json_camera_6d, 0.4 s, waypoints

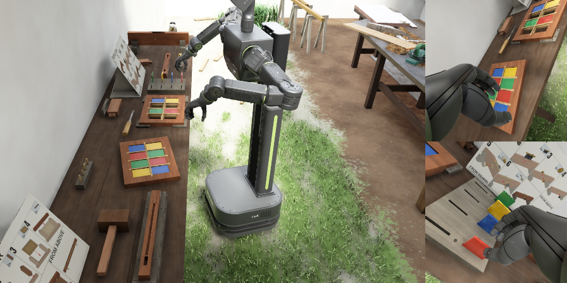R -203 -471 2447, -2 83 56, -100 0 -3, 21, tips 13 23 105, 18 56 105, 3 56 105, -10 57 102, -23 58 92. L -66 -104 1610, -2 83 56, 87 29 -40, 39, tips 13 -14 105, 17 -65 106, 3 -65 105, -11 -66 102, -23 -68 92. Base. Camera 1076, 2 -83 -55
{"right": {"position": [-0.203, -0.471, 2.447], "rotation": [0.029, 0.557, -0.830, -0.999, 0.003, -0.034], "gripper": 0.021, "thumb": [0.013, 0.023, 0.105], "index": [0.018, 0.056, 0.105], "middle": [0.003, 0.056, 0.105], "ring": [-0.010, 0.057, 0.102], "little": [-0.023, 0.058, 0.092]}, "left": {"position": [-0.066, -0.104, 1.610], "rotation": [0.488, -0.477, 0.731, 0.872, 0.288, -0.395], "gripper": 0.039, "thumb": [0.013, -0.014, 0.105], "index": [0.017, -0.065, 0.106], "middle": [0.003, -0.065, 0.105], "ring": [-0.011, -0.066, 0.102], "little": [-0.023, -0.068, 0.092]}, "base": [0.000, 0.000, 0.000]}

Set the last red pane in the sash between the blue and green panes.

{"right": {"position": [-0.205, -0.447, 2.463], "rotation": [0.029, 0.557, -0.830, -0.999, 0.002, -0.033], "gripper": 0.012, "thumb": [0.013, 0.028, 0.104], "index": [0.018, 0.053, 0.105], "middle": [0.003, 0.053, 0.105], "ring": [-0.010, 0.052, 0.102], "little": [-0.023, 0.054, 0.092]}, "left": {"position": [-0.065, -0.104, 1.610], "rotation": [0.488, -0.478, 0.730, 0.872, 0.288, -0.395], "gripper": 0.039, "thumb": [0.013, -0.013, 0.105], "index": [0.017, -0.065, 0.106], "middle": [0.003, -0.065, 0.105], "ring": [-0.010, -0.066, 0.102], "little": [-0.023, -0.068, 0.092]}, "base": [0.000, 0.000, 0.000]}
